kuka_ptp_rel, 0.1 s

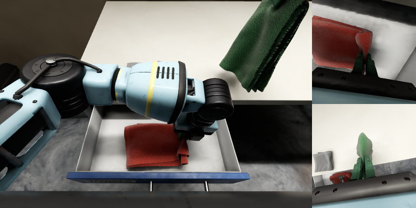R joints 146 48 -84 96 91 -96 47, 580 -276 1063, 37 1 -93, 1 -100 0, 8. L joints 113 -7 -98 87 82 -92 95, 400 -91 737, 0 16 -99, -1 -99 -16, 9. Torso joints 312. Base. Head 0 56. Camera 214 0 1201, 56 0 -83, 0 -100 0

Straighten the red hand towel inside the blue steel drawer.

R: GRIP(4.0)
L: PTP_REL {A1 -0.46, A2 -0.98, A3 0.24, A4 -1.41, A5 -0.32, A6 0.56, A7 -0.26}
L: GRIP(5.2)
